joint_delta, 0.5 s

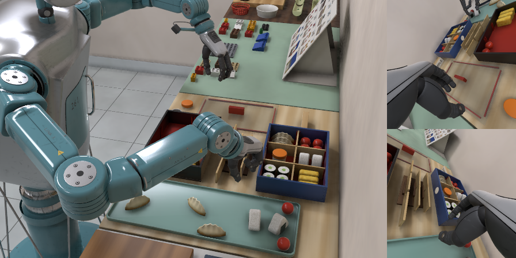R joints 83 50 -69 93 80 -53 0, 615 -197 879, 6 10 -99, 76 64 11, 20, tips 15 23 124, 15 71 125, 7 44 74. L joints 97 68 -81 112 87 -57 5, 529 259 911, 0 0 -100, -77 64 0, 40, tips 15 -20 124, 21 -74 125, 4 -74 125. Torso joints 203. Base. Camera 550 -1079 1590, -6 83 -55, 100 6 -1

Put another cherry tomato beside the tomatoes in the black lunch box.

R523526498348445493707499t500500500i500500500m500500500 L501500500500500499500501t500501500i500500500m500501500 B500500500
